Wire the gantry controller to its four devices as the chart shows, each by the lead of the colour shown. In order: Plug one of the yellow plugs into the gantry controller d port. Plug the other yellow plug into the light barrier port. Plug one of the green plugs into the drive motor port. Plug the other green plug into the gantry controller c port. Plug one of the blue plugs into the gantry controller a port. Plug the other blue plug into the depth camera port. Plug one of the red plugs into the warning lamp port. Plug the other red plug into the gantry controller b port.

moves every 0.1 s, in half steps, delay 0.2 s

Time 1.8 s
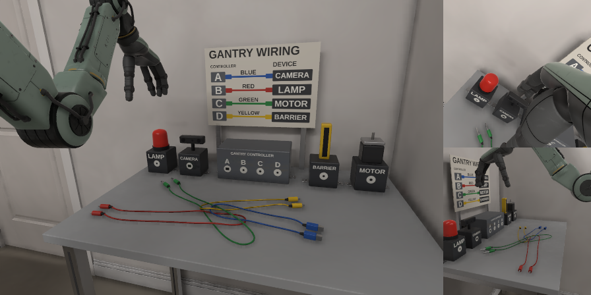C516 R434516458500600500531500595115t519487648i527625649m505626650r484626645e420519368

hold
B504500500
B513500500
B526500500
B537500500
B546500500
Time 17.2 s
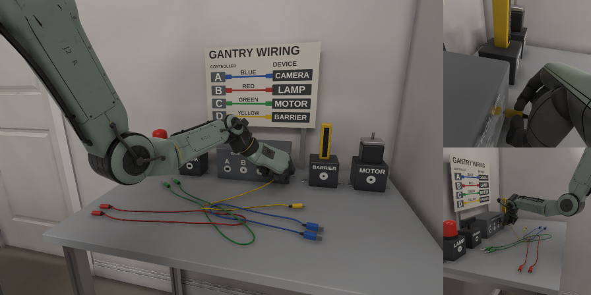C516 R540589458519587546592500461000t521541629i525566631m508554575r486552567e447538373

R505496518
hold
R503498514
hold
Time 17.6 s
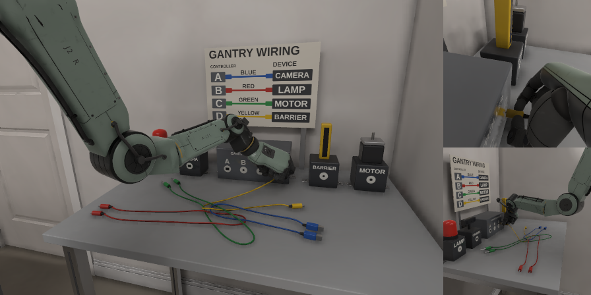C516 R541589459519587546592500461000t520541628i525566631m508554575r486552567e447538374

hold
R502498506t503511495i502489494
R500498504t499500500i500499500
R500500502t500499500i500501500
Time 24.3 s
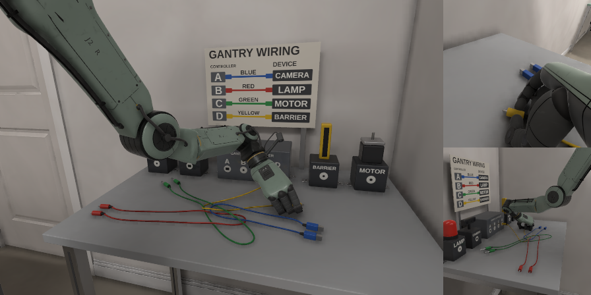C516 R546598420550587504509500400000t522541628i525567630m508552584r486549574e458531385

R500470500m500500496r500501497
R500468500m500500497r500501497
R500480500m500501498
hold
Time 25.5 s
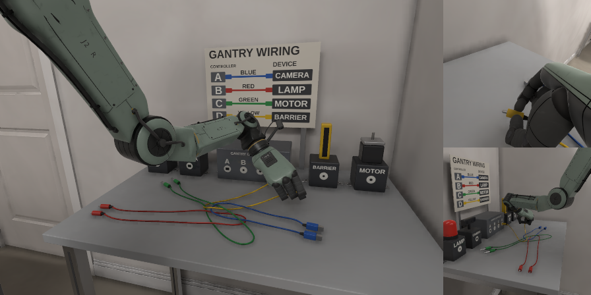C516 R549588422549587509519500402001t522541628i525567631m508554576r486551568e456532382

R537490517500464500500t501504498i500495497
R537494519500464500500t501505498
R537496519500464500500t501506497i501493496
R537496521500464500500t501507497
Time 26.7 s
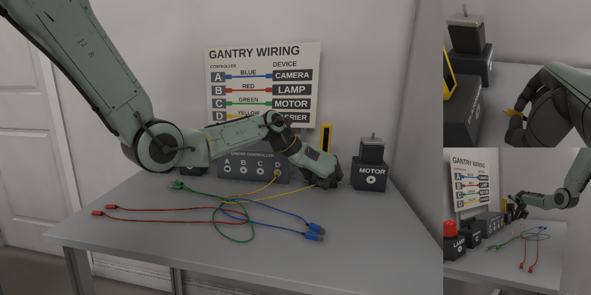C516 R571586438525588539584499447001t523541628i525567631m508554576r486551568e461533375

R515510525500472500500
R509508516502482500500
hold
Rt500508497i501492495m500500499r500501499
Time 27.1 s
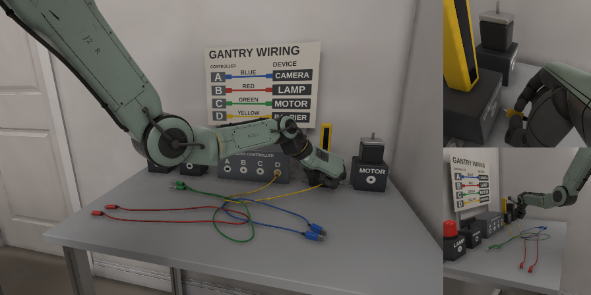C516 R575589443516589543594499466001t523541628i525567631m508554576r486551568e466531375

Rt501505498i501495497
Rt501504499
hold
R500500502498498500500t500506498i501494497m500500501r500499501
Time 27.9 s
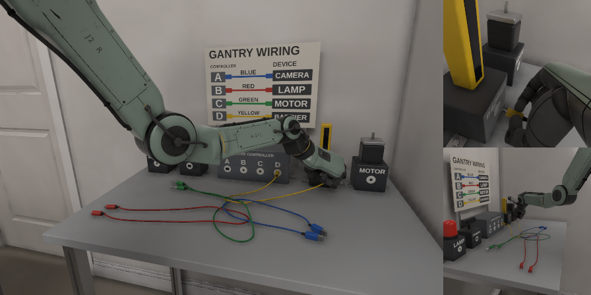C516 R576589444513590542596500472000t523541629i525566631m508554576r486551568e468530376

R502498506
R502498508
R502500508
R502500506
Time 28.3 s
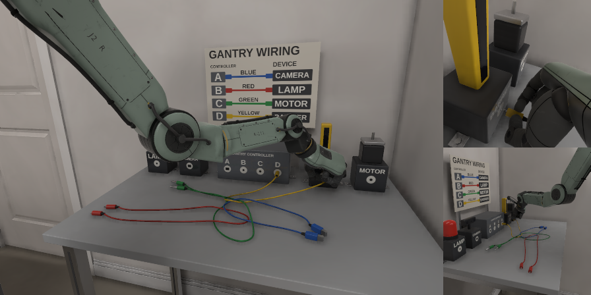C516 R576589446511591541597499474000t523541629i525566631m508554576r486551568e469529377

R502498506
R502498508t501512494i502488493
Rt502514493i503486492
Rt502517492i503485491
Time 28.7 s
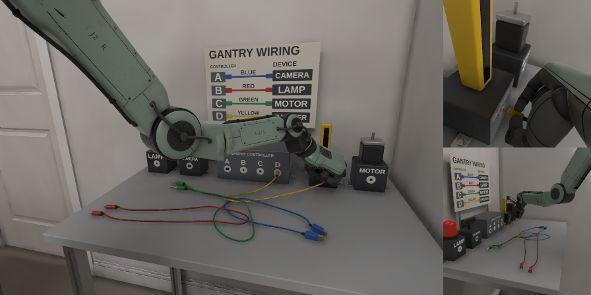C516 R576589447511591541597500474000t523541629i525566631m508554576r486551568e470528378

Rt503519491i504483489
Rt503521489i504481487m500500499
Rt503521488i504479486
hold
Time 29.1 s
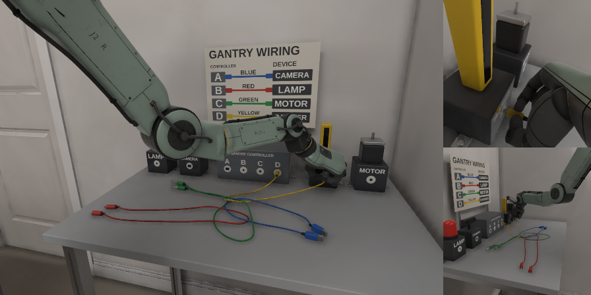C516 R577589447511591541597500474000t523541629i525567632m508554576r486551568e470528378

R502498506
R502496510
R502496512
R501496514
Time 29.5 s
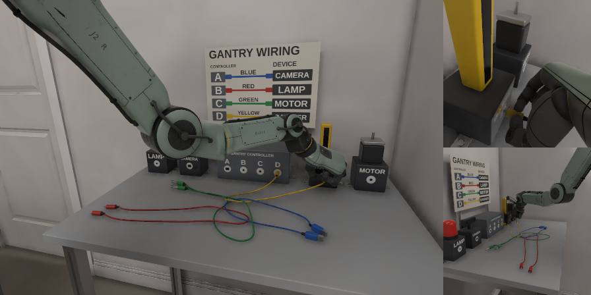C516 R577589447511591541597500474000t522541629i525567632m508554575r486551568e470528378

R501496516
R503496516
R503496518
R503496518
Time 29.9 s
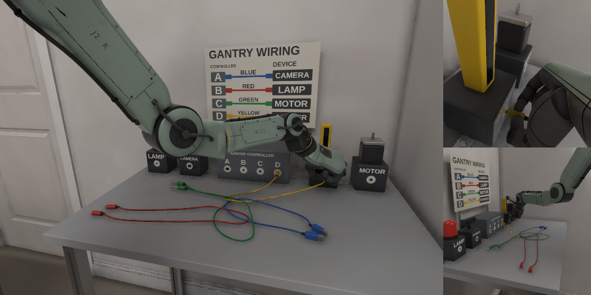C516 R577589448511591541597500474000t521542629i525567632m508554575r486551568e471527379

R503496518
hold
hold
hold
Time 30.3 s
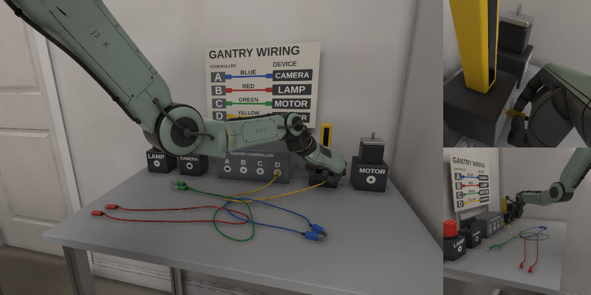C516 R577589449511591541597500474000t520542629i525567632m508554575r486551568e472527379

Rt507521489i505479485
Rt505514493i503485490
R500498506t501503499i501496498
R500500502t500499500i501500500
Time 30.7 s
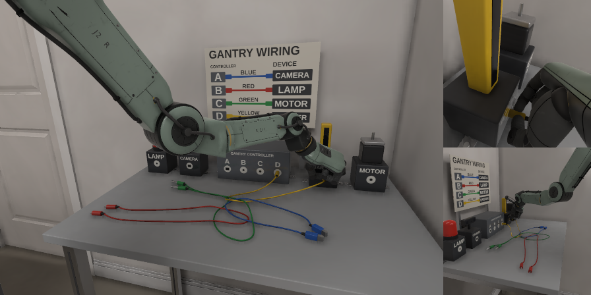C516 R577589449511591541597500474000t520542629i524567632m508554575r486551568e472526380

Ri500501500
R500502498t500499500i500501500
Rt500499500i499502500
R498504494t500496500i499504500
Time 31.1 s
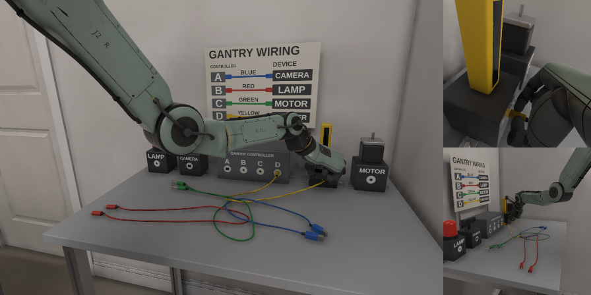C516 R577588450511590541597499475002t520540629i525568632m508554575r486551568e471526380

R496504490t501492502i499509499m500499505r500498504
R495504486t502493500i500507499m500499507r500497507
R491504482t502498500i500503499m500501508r501497508
R489506480t501502499m500500507r500499507
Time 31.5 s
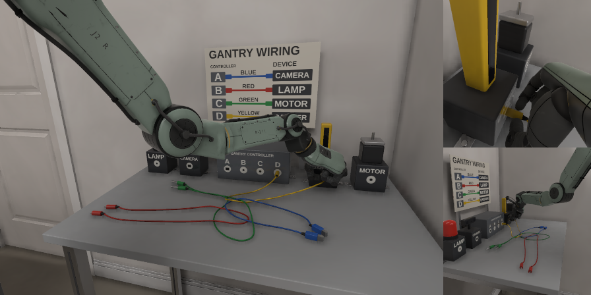C516 R577589448511591541597499474010t521534630i524575632m508553578r486550570e471527379

R491508480t501504499m500500506
R493506484m500499505r500501503
R498502492t500502500
hold
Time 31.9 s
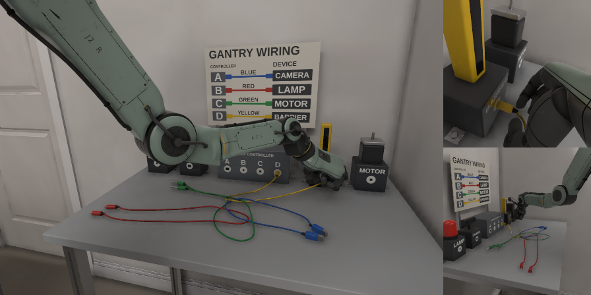C516 R575591443511590541597499474010t522536629i524576631m508553587r486548578e468530375

R500500500
Rt500501500i500497500
Rt500504500i500494500
hold
Ri501494500
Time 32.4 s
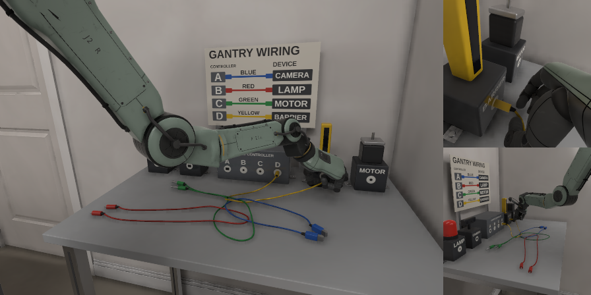C516 R574591443511590541597499474008t522537629i524575631m508552589r487549580e467530375

Rt500502500i501494500
Rt500503500i501494500
Rt500504499i500499499
Rt500505499
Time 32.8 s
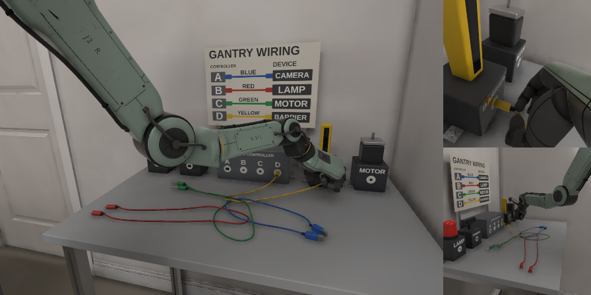C516 R574591443511591541597499474001t522540629i525568632m508552589r487549580e467530375

Rt501505499
Rt501505500
Rt501505500
Rt500505500
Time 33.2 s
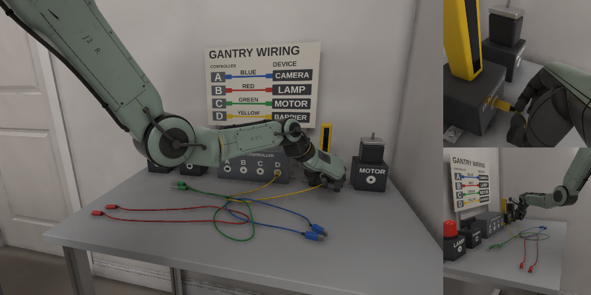C516 R574591443511590541597500474000t522543629i524568631m508552589r487549580e467530375

Rt501502499i501497499
Rt501503497i501494497m500500497r500500497
Rt501505496i501492496m500499496r500500496
R502500508t501506497i501493497
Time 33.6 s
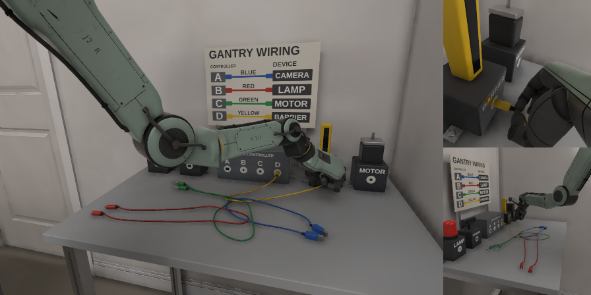C516 R574591443511590541597499474000t521546629i525568631m508552589r487549580e467531375

R504498512m500500496r500500497
R503498514m500500496r500500497
R501498514m500500496r500500497
R501498514m500500496r500501497
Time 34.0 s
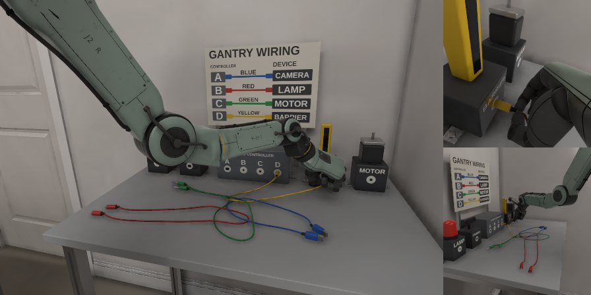C516 R575591443511591541597500474000t522547628i525565630m508552585r487549575e468530375

R501496514m500500496r500501497
R501496514m500500496r500501497
R501496514m500501497r500501497
R501496514
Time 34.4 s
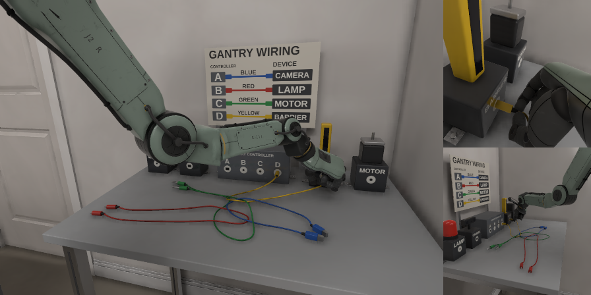C516 R575591444511590541597500474000t520547628i525565630m508552579r487550571e468530376

Rm500502499r500501498
hold
hold
R502498510t503503499i501496498m500500501r500500501
R500500504t503498500i500501499m500499506r500499505
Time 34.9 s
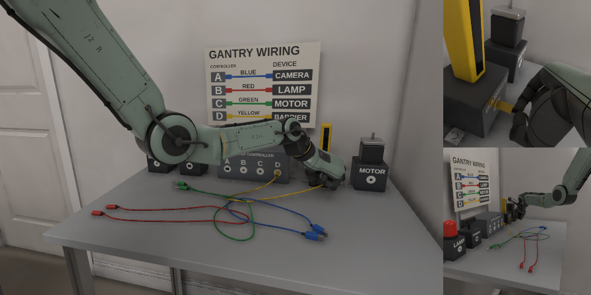C516 R575591444511590541597500474000t520547627i525566630m508554576r487551567e468530376

R500500502t503492501i499507500m500498509r500499506
R500500502t503491501i499509500m499500507r500497509
Rt502492501i499508500m500500503r500498508
Rt500496500i499504500m500500503
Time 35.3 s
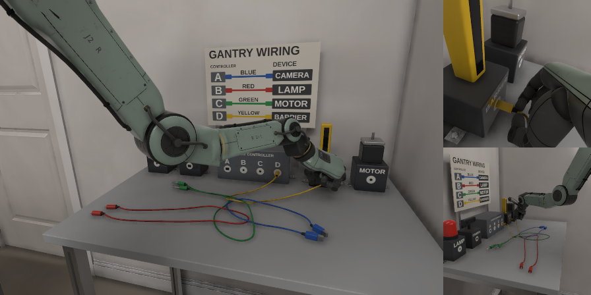C516 R575591444511590542597499475000t522542628i524570630m508552583r487550573e468530375

R500500496t500499500i500501500m500500503
R500498496m500500504
R500492494
R496484494
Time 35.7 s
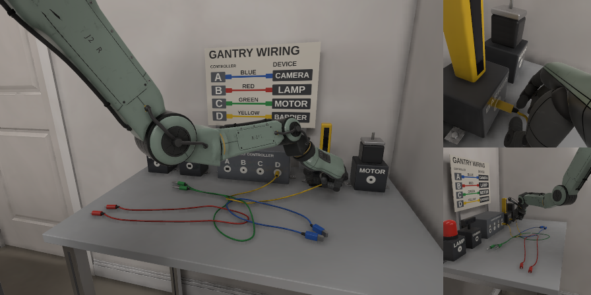C516 R575591444511590541597499475008t522537628i524576630m508553587r487548580e468530375

R494472490
R495462482t500498500i500502500
R495452474t500496500i500503500
R493450472500500502500i499503500
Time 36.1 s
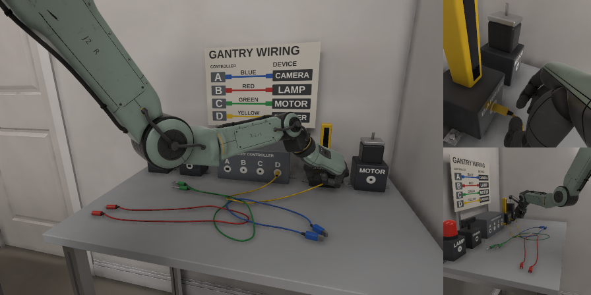C516 R574586442512590541597499474008t522537628i524576630m508553589r487548580e466531374

R495468482
hold
hold
hold
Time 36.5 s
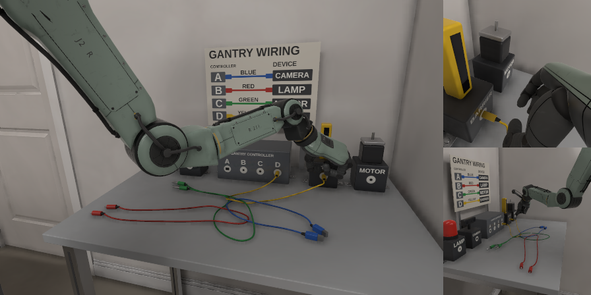C516 R573578437511590541597500474013t522533628i523579630m508553589r487548580e464533371

hold
R498498500
Re500514500
R500498500e502524502
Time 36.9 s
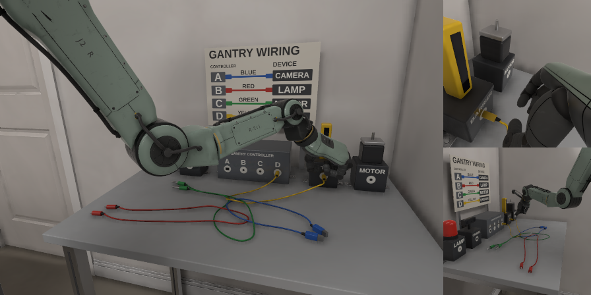C516 R573578437511591541597500474014t522533628i523579630m508553589r487548580e464533371

Re502530502
Re504530502
Re504534502
Re504532504
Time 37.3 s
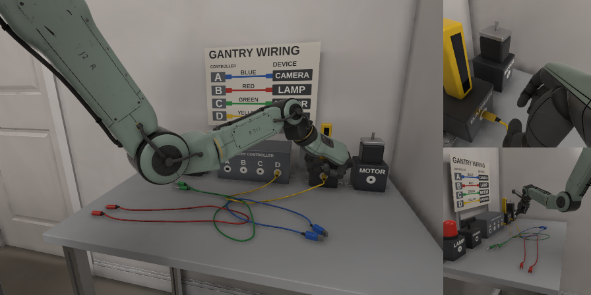C516 R573578437511591541597500474014t522533628i523579630m508553589r487548580e464537371

R500500502e504530504
Re504524502
R500502500e504518502
Re502510500
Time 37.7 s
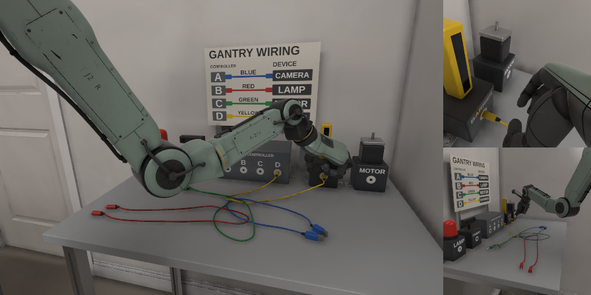C516 R573578437511591541597500474014t522533628i523579630m508553589r487548580e465544372

hold
hold
hold
R476500503500490500500
R450498506500480498500
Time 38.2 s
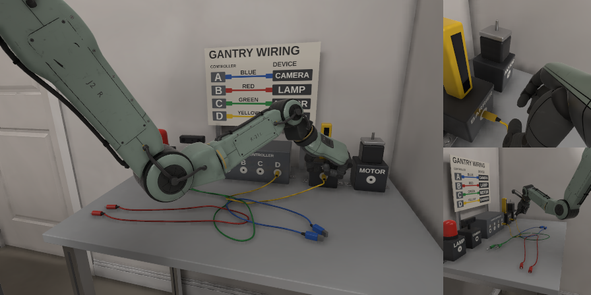C516 R573578437511591541597500474014t522533628i523579630m508553589r487548580e466547372

R428496509502470498500
R415496513502464500500
R409496515502462502500
R409498517504462502500
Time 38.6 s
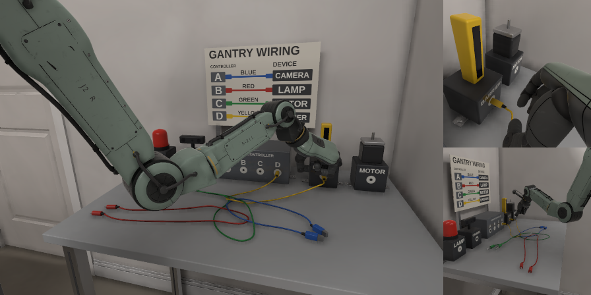C516 R563577438506590542599499488014t522533628i523579630m508553589r487548580e460550368

R409500517504460502500
R409502515502460502500
R409502515502462502500
R409502517504462502500
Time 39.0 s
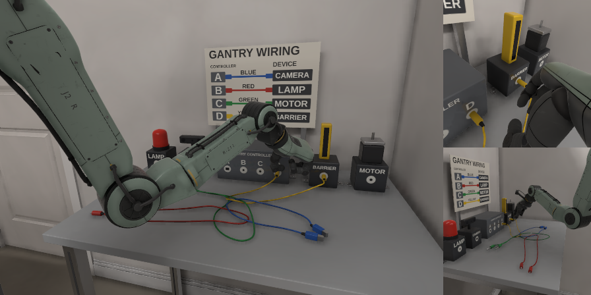C516 R543577442493590544599499516014t522533628i523579630m508553589r487548580e450555362

R409504517504460502500
R409506517502460502500
R407508517502460504500
R409508517502460504500
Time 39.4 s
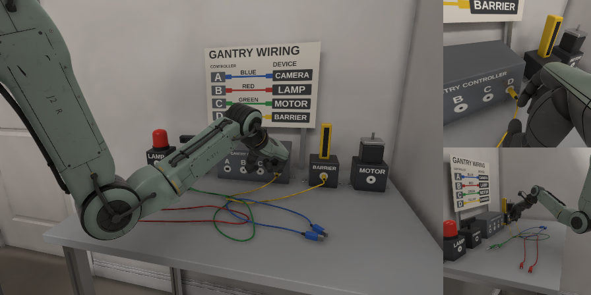C516 R522577445481589541590499544014t522533628i523579630m508553589r487548580e442557357

R409510517502462504500
R409510519502462504500
R409514519502460504500
R409518519502460504500
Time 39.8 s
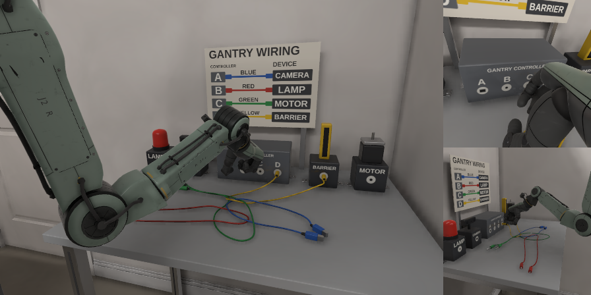C516 R502579449469589535574499568014t522533628i523579630m508553589r487548580e436558354

R409522517502462504500
R413524517502462504500
R421528517502464504500
R431530515502468502500
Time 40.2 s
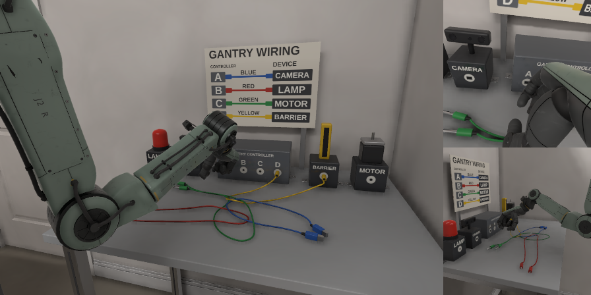C516 R481583452459588525551500586014t522533628i523579630m508553589r487548580e433559353

R448528510500476502500
R464524507500482502500
R482512505
R496504502
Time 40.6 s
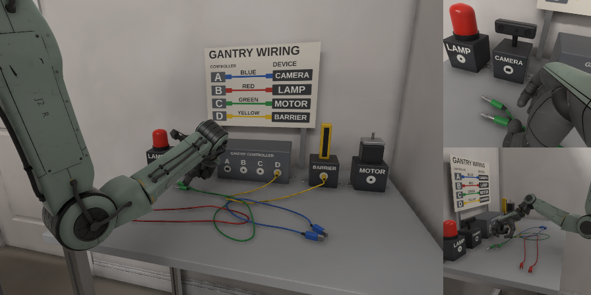C516 R466589454453587515529500596014t522533628i523579630m508553589r487548580e432559353

R500500500500500502500
hold
R498502500
R490514498
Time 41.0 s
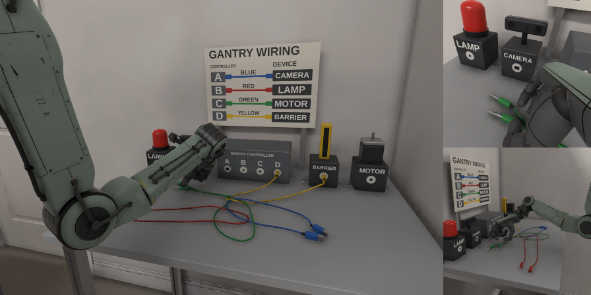C516 R463591455452587513525500597014t522533628i523579630m508553589r487548580e432559354

R480524493
R482524493
R490518496
R496510496
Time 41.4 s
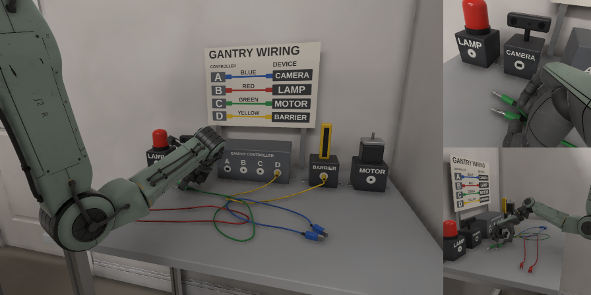C516 R461593454451587513525500597014t522533628i523579630m508553589r487548580e431559352

R496506492
R496502488
R496502488
R496504488
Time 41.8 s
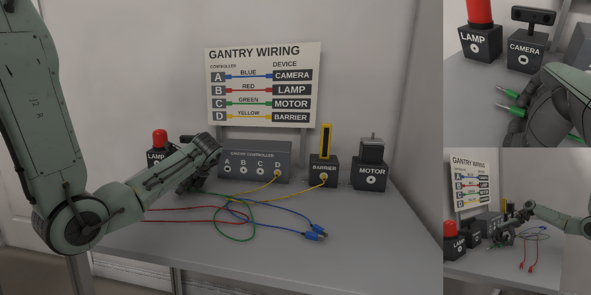C516 R460596453452587513525500597014t522533628i523579630m508553589r487548580e429559350

R498508490
R498510490
R496510488
R498508492
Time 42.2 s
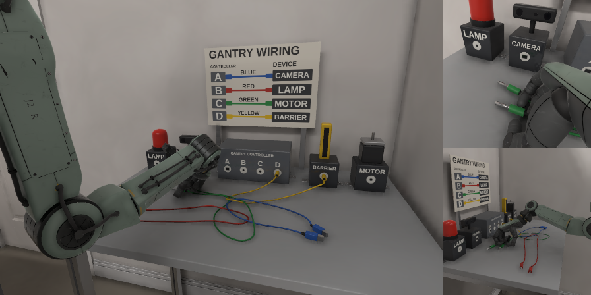C516 R459597451452587513525500597014t522533628i523579630m508553589r487548580e427559348

hold
hold
Rt500501500i500498500
Rt500505500i501495500
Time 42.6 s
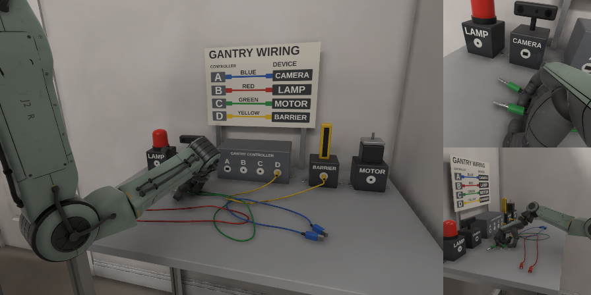C516 R459598449452587513525499597014t522533628i523579630m508553589r487548580e426559347

hold
Ri501495500
Ri500495500
Ri500495500
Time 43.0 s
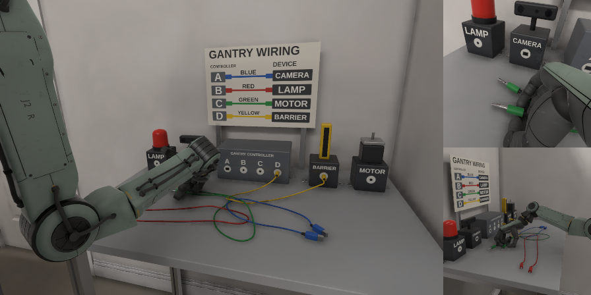C516 R459598449452587513525499597008t523537628i524576631m508553589r487548580e426559347

Rt499502500i500495500
Rt500503500i501495500
Rt500503500i501495500
Rt500501500i500498499
